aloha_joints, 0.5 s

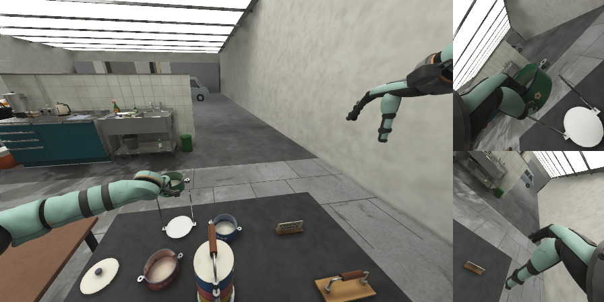R joints 92 78 -37 102 119 -113 77, 471 -272 598, 21 2 -98, 97 9 21, 81, tips 13 -10 103, 18 89 104, 3 90 105. L joints 60 70 -58 109 58 -83 100, 564 300 277, 25 8 -96, -93 -24 -26, 0, tips 13 -30 103, 20 -40 105, 5 -40 105. Torso joints 352. Base. Camera 104 9 696, 90 10 -43, 10 -99 0
[1.048, 1.215, -1.017, 1.896, 1.012, -1.446, 1.737, 0.00, 0.013, -0.030, 0.103, 0.020, -0.040, 0.105, 0.005, -0.040, 0.105, 1.599, 1.368, -0.645, 1.784, 2.074, -1.969, 1.344, 1.00, 0.013, -0.010, 0.103, 0.018, 0.089, 0.104, 0.003, 0.090, 0.105, 0.352, 0.000, 0.000, 0.000]

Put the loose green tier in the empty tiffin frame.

[1.040, 1.204, -1.021, 1.902, 0.999, -1.460, 1.759, 0.00, 0.019, -0.066, 0.080, 0.013, -0.020, 0.093, 0.002, -0.020, 0.090, 1.598, 1.369, -0.645, 1.785, 2.074, -1.969, 1.343, 1.00, 0.013, -0.010, 0.103, 0.018, 0.089, 0.104, 0.003, 0.090, 0.105, 0.352, 0.000, 0.000, 0.000]
